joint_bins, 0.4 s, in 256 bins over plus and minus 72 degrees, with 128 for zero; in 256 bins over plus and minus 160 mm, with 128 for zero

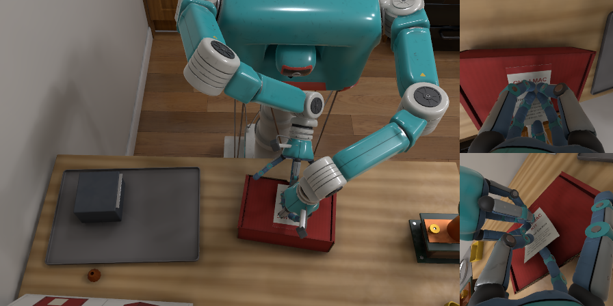R joints 114 17 -106 111 -125 84 135, 464 -8 938, 78 -11 -61, -60 8 -79, 16, tips 0 -15 123, 96 0 108, 0 15 123, -96 0 108. L joints 93 20 -76 60 -77 79 5, 527 -19 929, -6 -22 -97, 61 -78 14, 7, tips 0 10 123, 12 0 124, 0 -11 124, -10 0 123. Torso joints 404. Base. Camera 944 -151 1899, -51 -2 -86, -3 100 0

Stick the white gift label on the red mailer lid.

128 128 128 128 128 128 128 33 128 128 128 128 128 128 128 128 128 128 128 128 124 127 126 129 126 124 128 15 128 128 128 128 128 128 128 128 128 128 128 128 128 128 128 128
